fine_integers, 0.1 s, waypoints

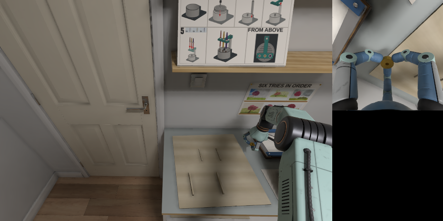R 585 -300 74, 0 0 -100, -24 97 0, 21, tips 0 -19 132, 16 9 131, -15 8 132. Base. Camera 56 211 771, 78 1 -63, 1 -100 0
58536,-30003,7448,-3736,31169,24,2071,0,-1932,13154,1605,879,13138,-1536,827,13155,0,0,0

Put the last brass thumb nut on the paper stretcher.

57814,-32637,7377,-5447,30925,-24,583,0,-1355,12875,743,423,12652,-732,360,12671,5,-46,-1
